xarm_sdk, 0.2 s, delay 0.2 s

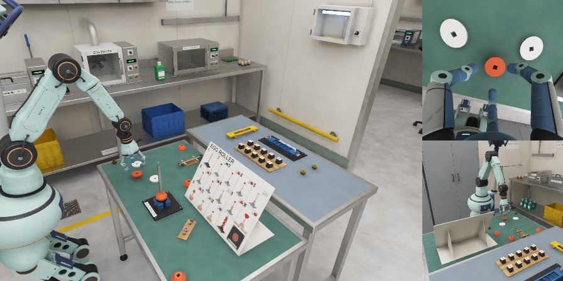R 427 32 78, 13 1 -99, -17 -98 -3, 61, tips 0 -39 147, 33 19 147, -34 19 147. Base. Camera 78 -1210 902, 49 73 -48, 83 -55 1
arm.set_servo_cartesian([427.1, 32.3, 77.9, -178.3, -7.2, -10.3])
arm.set_gripper_position(364)
arm.move_thumb(0.0, -38.5, 146.7)
arm.move_index(33.0, 19.0, 146.6)
arm.move_middle(-33.6, 19.3, 146.7)
base.move(0.0, 0.0, 0.0)

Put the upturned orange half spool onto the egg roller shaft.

arm.set_servo_cartesian([423.1, 32.0, 77.8, -179.8, -0.5, -14.0])
arm.set_gripper_position(365)
arm.move_index(33.2, 19.1, 146.7)
arm.move_middle(-34.0, 19.3, 146.7)
